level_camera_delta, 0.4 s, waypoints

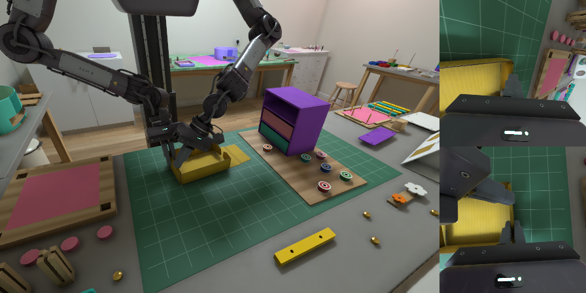R -141 420 526, 25 87 -43, -87 0 -50, 7. L -110 395 483, -51 81 -30, -70 -59 -40, 0. Base. Camera 455, 3 56 83, 100 -5 0

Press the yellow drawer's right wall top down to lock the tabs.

R500506500500500500499 L500514503502500498501 B500500500
